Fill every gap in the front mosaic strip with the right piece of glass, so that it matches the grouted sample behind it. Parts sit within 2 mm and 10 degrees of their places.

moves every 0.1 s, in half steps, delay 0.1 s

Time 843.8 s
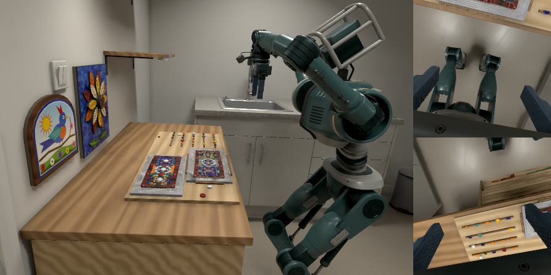C517 R563536589500600499500499400110e622493635 L555543526500600500499501600110e569500454

hold
B501500504
B503500514
B507500528
B510500542
B514500554
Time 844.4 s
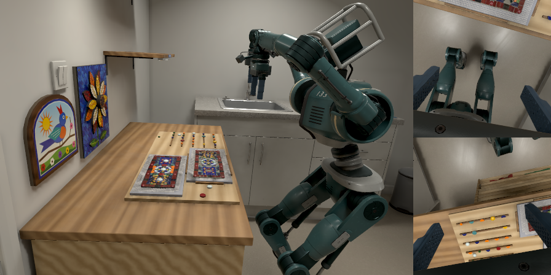C517 R558536584500600499506499400110e616493634 L554543522500600499494501600110e571500451

B516500563
B517500571
B518500575
B518500576
B518500574
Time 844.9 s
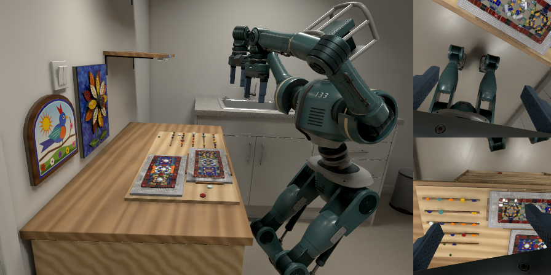C517 R536536561500600499530499405110e582493624 L548543499501600500469500595110e581501435

B517500570
B515500562
B513500552
B510500540
B506500527
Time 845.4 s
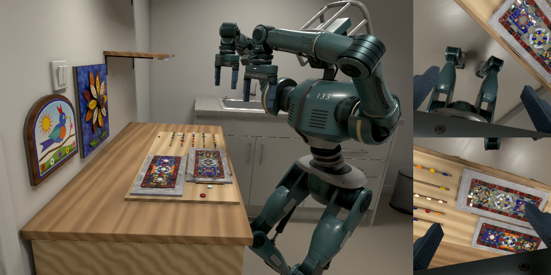C517 R521536533500600500552500415110e547493603 L547543476501600500447500585110e597501421

B503500513
hold
hold
hold
hold
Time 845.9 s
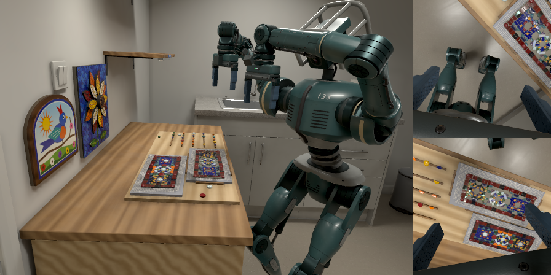C517 R520536530500600499554499416110e545493601 L548543474501600500446500584110e599501420

R494508511500506500500 L508500488
R488518525500514500500 L519500473
R477536547500528500500 L538500447
R464550566500540500500 L555500427
R459558577500544500500 L562500417e574514433
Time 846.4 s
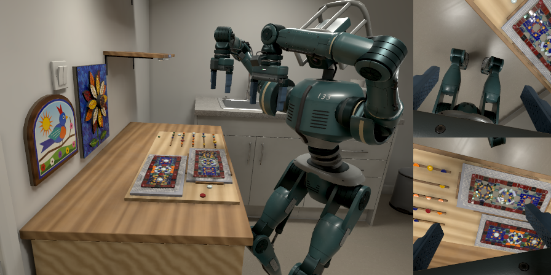C517 R515544540500600499537499407110e544501609 L555543464500600500446500584110e607503411

R461560578502546501500 L562500417e578516439
R460560580502546501500 L562500417e579522443
R458558579500546500500e506576546 L563500415e579528450
R459558577500546500500e525544535 L561500414e582530455
R461558578502546501500e538516527 L563498415
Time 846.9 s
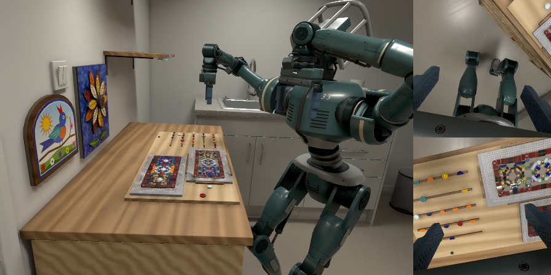C517 R505558558501600499500499400110e544518620 L570543444500600500446500584110e624507398

R460558580502546501500e539508523 L563498415
R460558580502546501500e534500517 L560500416e585530477
R458558581502546501500e531492510 L560500416e589526484
R458556579502544501500 L560500416e581532488
R467546565502538501500 L551500430e561532492
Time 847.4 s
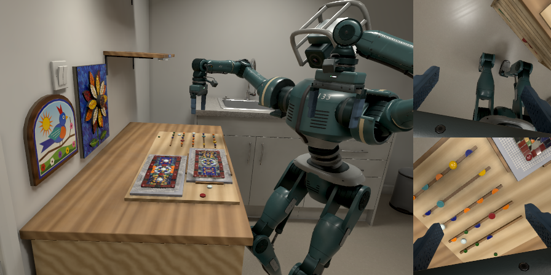C517 R495574579501600500460500409110e553520625 L587543421500600500446500584110e647516391

R474536550501530503500 L538500447
R483524534499518502500 L524500466
R490512518500510500500 L512500481
R496504507 L504500493
hold
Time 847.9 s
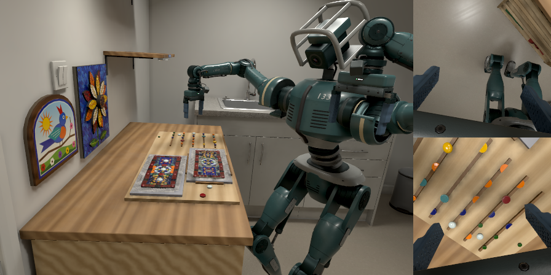C517 R490581589500600500442500418110e555519626 L595543411501600500446500584110e658522390

hold
hold
R495510496500502500460
R488524492500506500460
R475548486500508500460
R466568481500512500460
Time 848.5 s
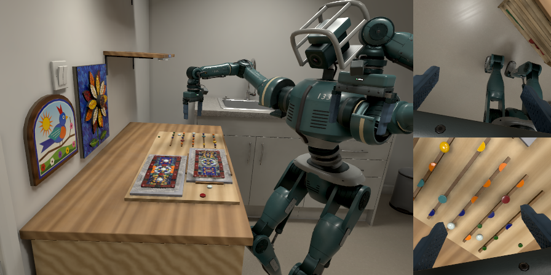C517 R488583588500600500441500419095e553521626 L595543411501600500446500584110e658522390

R461576477500514500460
R461574477501514503460
R468564481501510503466
R475548486499508502500
R484530491500506500500
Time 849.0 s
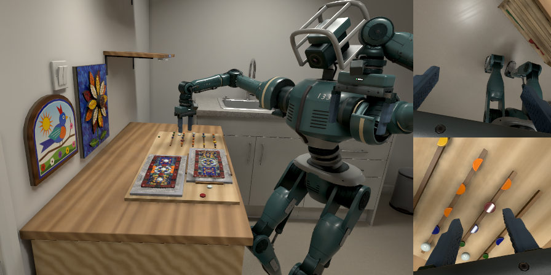C517 R479602583500600500433500426050e542534623 L595543411501600500446500584110e658522390

R492516493
R497506497
hold
hold
R501514503500500500496
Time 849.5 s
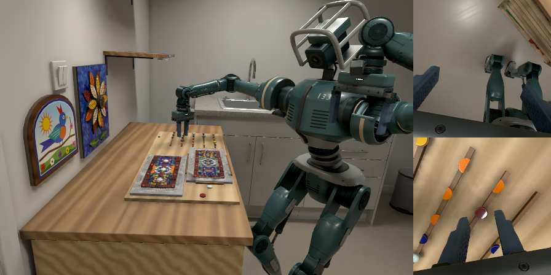C517 R477606581500600500430500428034e539540622 L595543411501600500446500584110e658522390

R501528503
R499530502
R500520500
R500512500
hold
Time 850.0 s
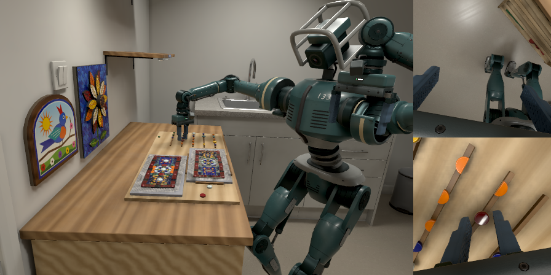C517 R477611582500600500430500428030e539541622 L595543411501600500446500584110e658522390

hold
R500500500500500500470
hold
hold
hold
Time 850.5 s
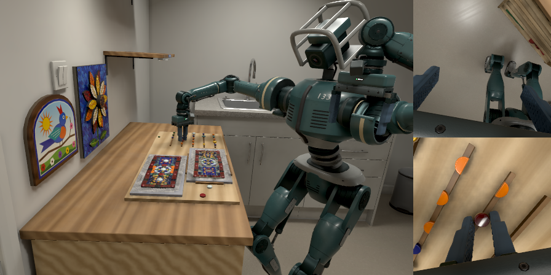C517 R477612582500600500431500428020e538541622 L595543411501600500446500584110e658522390

hold
hold
R500488500
R503476499
R508468488
R515466471
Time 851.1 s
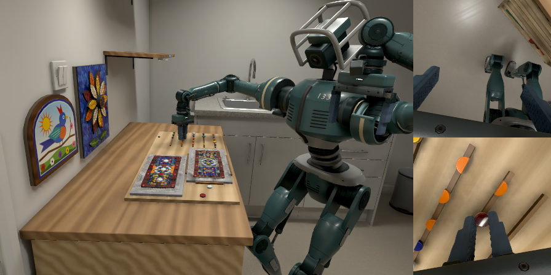C517 R477610582500600500430500428018e539540622 L595543411501600500446500584110e658522390

R528470444
R542480419
R549490406
R549496406500500500500
R549498406
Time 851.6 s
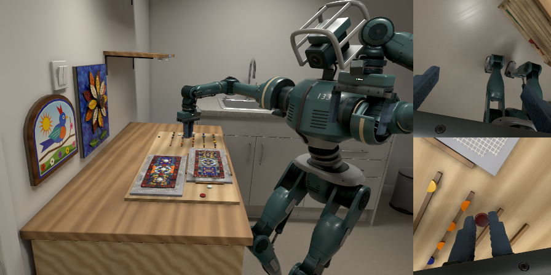C517 R486603565500600500430500428018e537546621 L595543411501600500446500584110e658522390

R549500406
R547500406e459578445
R547502406e455554437
R549502406500500500500e453528437
R547504410e455512437
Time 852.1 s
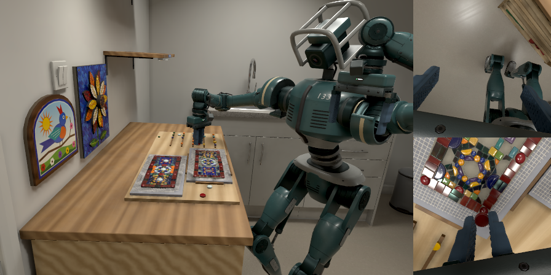C517 R499603540500600500430500428018e526566608 L595543411501600500446501584110e658522390

R539506422e461500446
R529506440e470494457
R520504464e483494476
R510502480e491494489
R505502491
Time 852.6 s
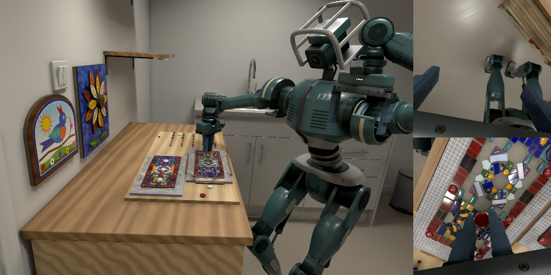C517 R509604522500600500430500428018e517566595 L595543411501600500446501584110e658522390

hold
hold
hold
R500510500
R501520498
R499524497
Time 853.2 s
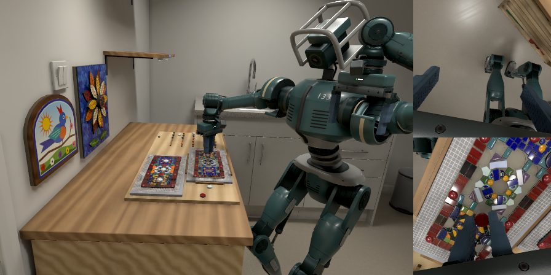C517 R510605521500600500430500428018e517566594 L595543411501600500446500584110e658522390

R499522497
R500516500
R500510500
R500506500
R500504500
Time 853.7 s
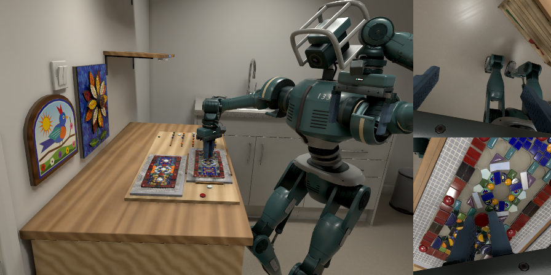C517 R510610521500600500430500428018e517568595 L595543411501600500446500584110e658522390

R500502500
hold
hold
R500500500498500499510
R500500500498500499507
R500500500500500500500
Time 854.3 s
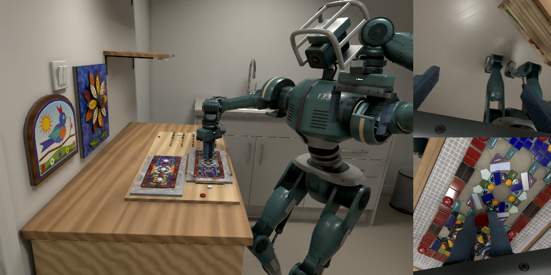C517 R510611521500600500430500428019e518568595 L595543411501600500446500584110e658522390

hold
hold
hold
R500488500
R499478502500502500500
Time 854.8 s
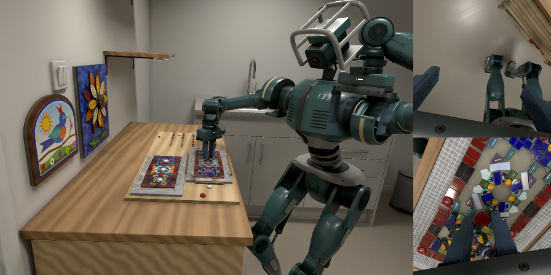C517 R510610521500600500430500428025e518568595 L595543411501600500446500584110e658522390

R496472513500510500500
R488472530500522500500
R479478560500542500500
R469484585500560500500
R465490596500568500500
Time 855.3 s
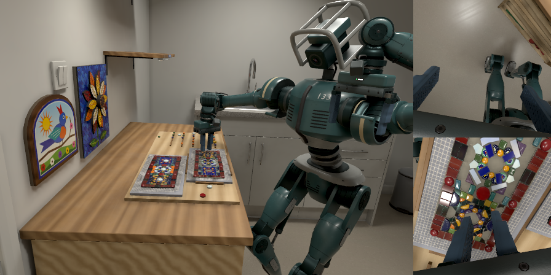C517 R506604530500600500416500446025e520563600 L595543411501600500446500584110e658522390

R465496596500570500500
R465500598500570500500
R463500597500570500500
R463500595500570500500
R463500595501570498500
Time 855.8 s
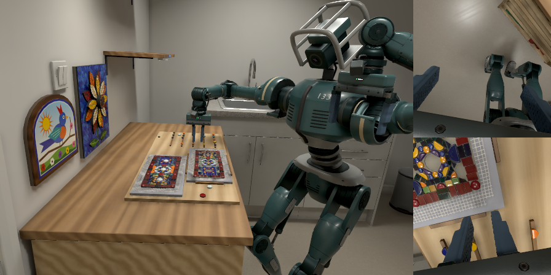C517 R496603556500600499400500508025e534549619 L595543411501600500446500584110e658522390

R463500595501570498500
R463500597500570500500
R463502597502572501500
R463502597502572501500
R463506595500570500500
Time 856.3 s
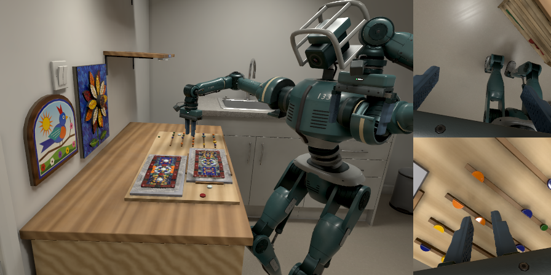C517 R485603584500600500430500572025e546536626 L595543411501600500446500584110e658522390

R466508594500566500500e515496507
R470512581500558500500e507504504
R476512562500546500500e500502500
R486510538502528501500
R491506520502514501500
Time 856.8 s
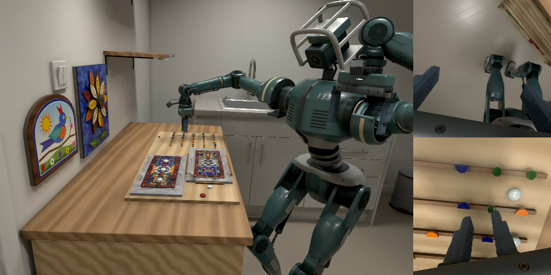C517 R478606602500600499469501595025e547535627 L595543411501600500446500584110e658522390

hold
R499502502
hold
hold
R499514502500500500497
R499526504
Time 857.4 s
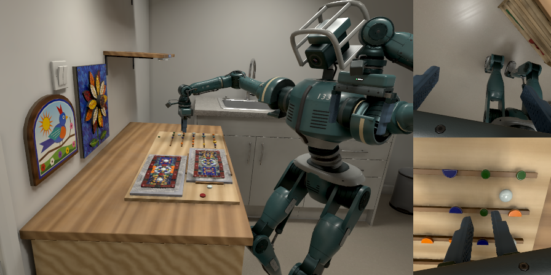C517 R477606604500600500473500596025e547535627 L595543411501600500446500584110e658522390

R499528504502500501500
R499520502
R500510500
R500504500
hold
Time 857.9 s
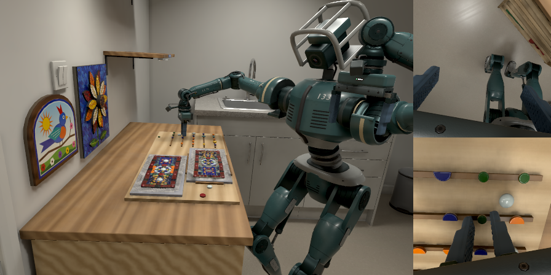C517 R477612605500600501473499596022e546536626 L595543411501600500446500584110e658522390

R500500500500500500478
hold
hold
hold
hold
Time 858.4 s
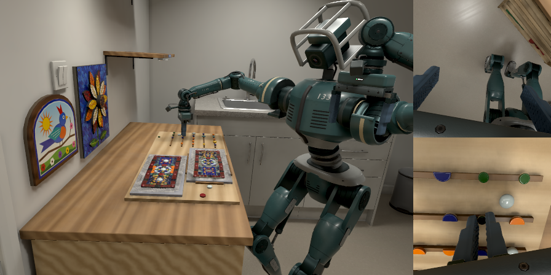C517 R477612605500600501473499596011e546536626 L595543411501600500446500584110e658522390

hold
R500488500
R501476498
R506468487
R512468470500502500500
R521472442500504500500
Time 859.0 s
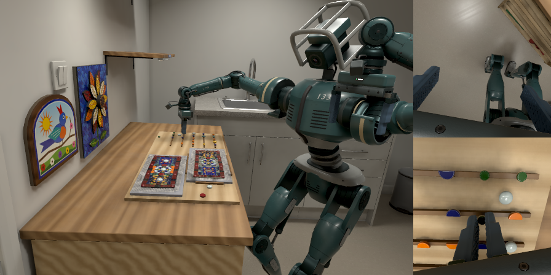C517 R478607603500600501473499596011e547534627 L595543411501600500446501584110e658522390

R530478417500506500500
R537488405500508500500
R537496403501508498500
R535500402499506497500
R537500405498506499500
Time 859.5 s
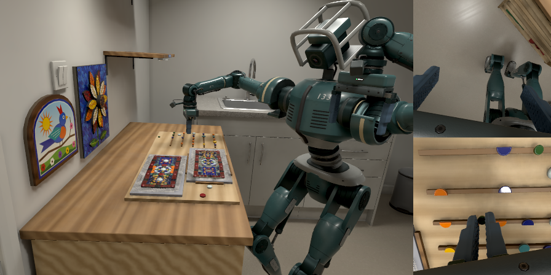C517 R485603583499600501478499598011e546536626 L595543411501600500446501584110e658522390

R537500405500508500500
R535500404500508500500
R535500402500506500500
R535500404500506500500
R535500404500508500500e445562449
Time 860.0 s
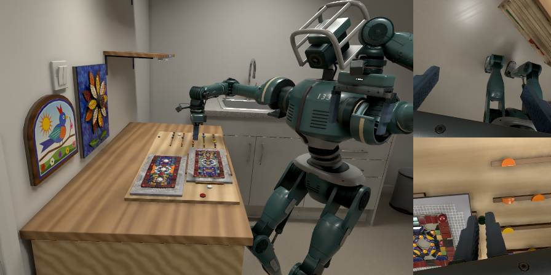C517 R496603557500600501484499599011e536547620 L595543411501600500446501584110e658522390

R535500404500508500500e443554440
R535500404500506500500e445554430
R535500404500506500500
R535502402498508499500e449540415
R538502401498508499500e451516411
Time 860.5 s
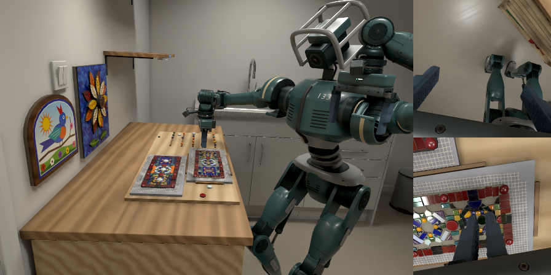C517 R505603531500600501490499600011e521563603 L595543411501600500446501584110e658522390

R535502404500508500500e453494416
R534504406500506500500e458488413
R530504419500506500500e467484425
R524504438e479488441
R515504461498504499500
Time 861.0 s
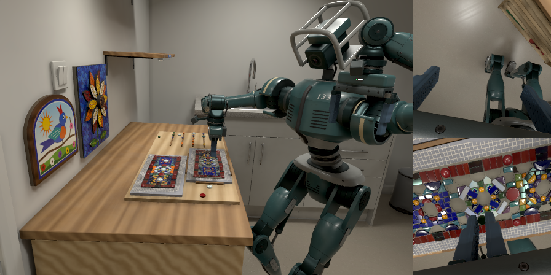C517 R515604507500600501497499600011e510563580 L595543411501600500446501584110e658522390

R506504481
R501502492 L500500500
R501500498
hold
hold
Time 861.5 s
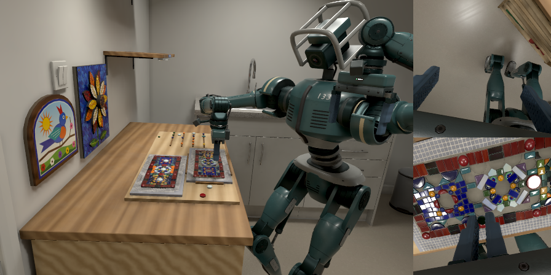C517 R517604501500600500499500600011e508563574 L595543411501600500446500584110e658522390

R501512498
R501522496
R501524496498500499500
R501522496
R501516498
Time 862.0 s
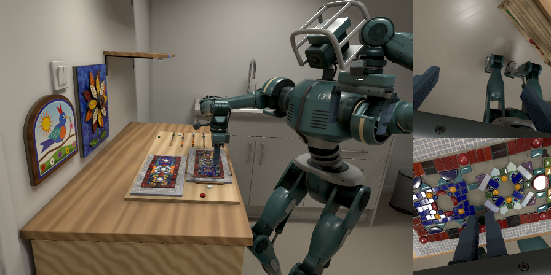C517 R517608500500600500499500600011e509564574 L595543411501600500446500584110e658522390

R501512498
R500506500
R500504500
hold
hold
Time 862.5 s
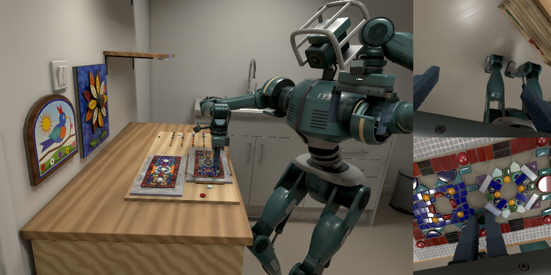C517 R517611500500600500499500600011e509565574 L595543411501600500446500584110e658522390

hold
R500500500500500500510
R500500500500500500506
hold
hold
hold
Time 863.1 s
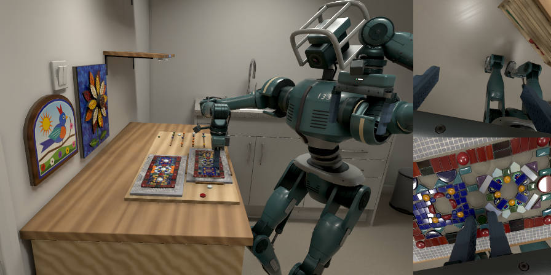C517 R517611500500600500499500600017e509566574 L595543411501600500446500584110e658522390

hold
R500488500
R499476502500500500509
R492472512
R480474529
R461478557
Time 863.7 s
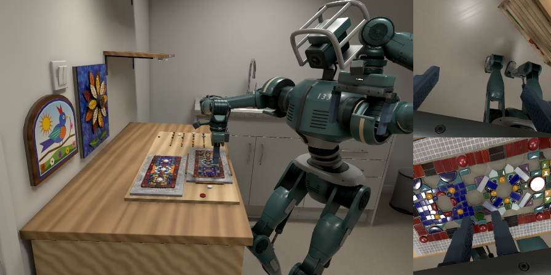C517 R516606502500600500498500600026e509564575 L595543411501600500446500584110e658522390

R443484581
R436492591
R432496594
R435498593
R436498591
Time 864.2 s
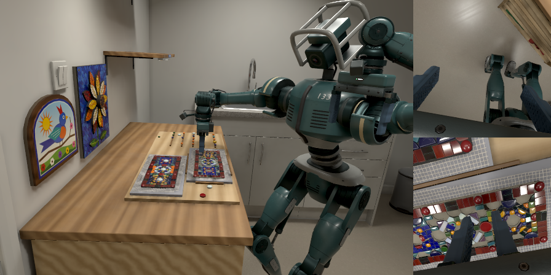C517 R500603523500600499499501600026e515558594 L595543411501600500446500584110e658522390

R436500591
R434500590500500500500
R433500592
R433500592
R436500591
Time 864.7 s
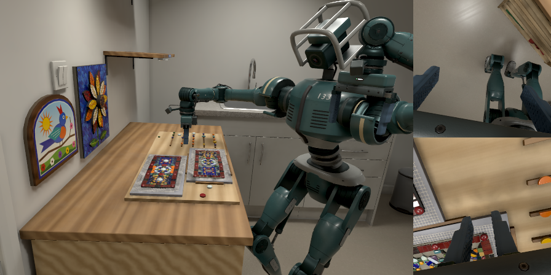C517 R482603548501600500499500600026e524553609 L595543411501600500446500584110e658522390

R436500591
R433500592
R434500590500500500500
R436502591
R436504591
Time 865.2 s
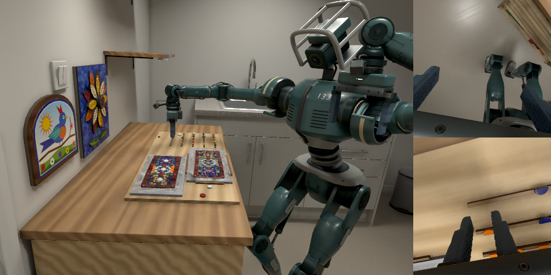C517 R464603572501600500499501600026e527551613 L595543411501600500446500584110e658522390

R433508592
R435512586e475504473
R443516574499500502500e474502471
R455518555
R473516533
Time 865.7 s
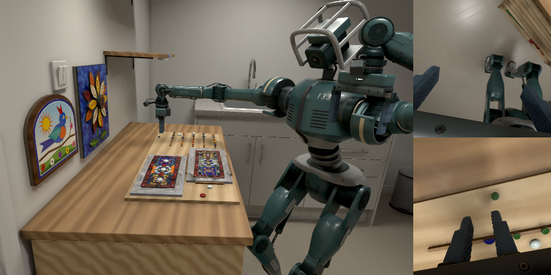C517 R448606594501600499499501600026e523552607 L595543411501600500446500584110e658522390

R484510516
R493504508
R497502501
hold
hold
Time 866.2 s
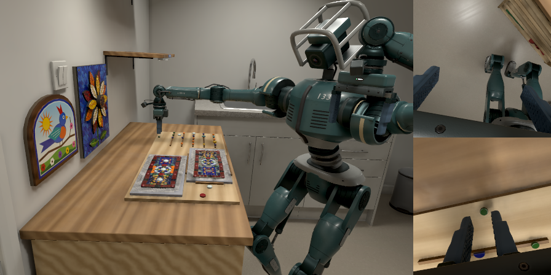C517 R445608598500600500499500600026e520553604 L595543411501600500446500584110e658522390

R499512502502500501496
R499524504
R499526504
R497520503
R499514502502500501500
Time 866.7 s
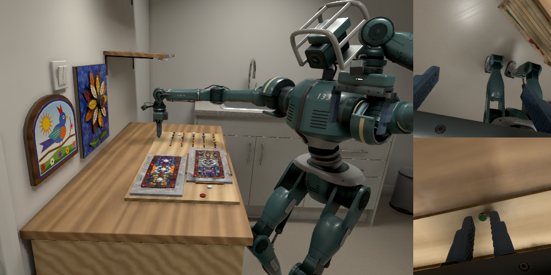C517 R445612599500600500499500600022e520555604 L595543411501600500446500584110e658522390

R500508500
hold
hold
R500500500500500500478
hold
hold
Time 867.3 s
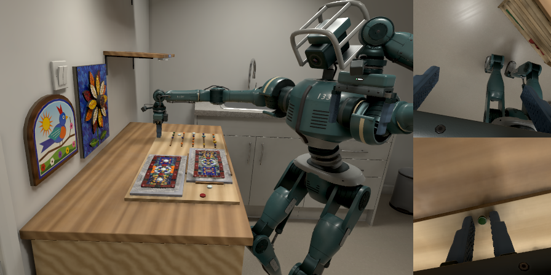C517 R445614599500600501499499600019e520555603 L595543411501600500446500584110e658522390

hold
hold
hold
R500488500
R501476498
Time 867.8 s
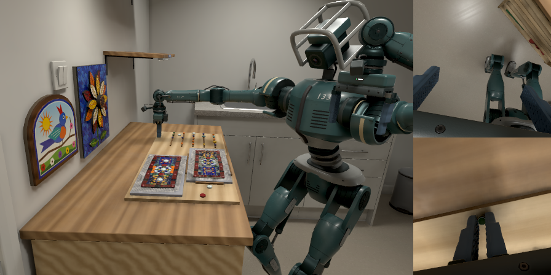C517 R445614599500600501499499600011e520555603 L595543411501600500446500584110e658522390

R508464488
R517460472
R532464445
R546472420
R554484408
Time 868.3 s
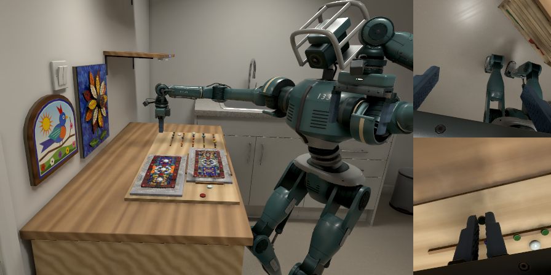C517 R450605590499600501499499600011e523553607 L595543411501600500446501584110e658522390

R555494406
R554500408
R554500408
R554500408
R552502408
